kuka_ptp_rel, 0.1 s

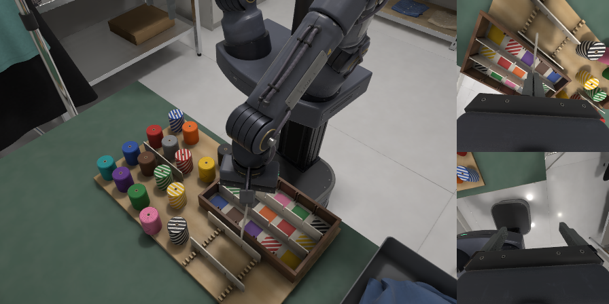R joints -10 -13 -13 121 -24 73 5, 281 -301 261, 0 0 -100, 0 -100 0, 110. L joints 4 33 -10 89 -17 55 34, 503 321 131, 0 0 -100, 60 -80 0, 1. Torso joints 501. Base. Camera 806 611 780, -43 -49 -76, -75 66 -1

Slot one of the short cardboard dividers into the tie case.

L: PTP_REL {A1 0.45, A2 -0.90, A3 0.74, A4 1.79, A5 -0.80, A6 -0.78, A7 -3.31}
L: GRIP(0.2)
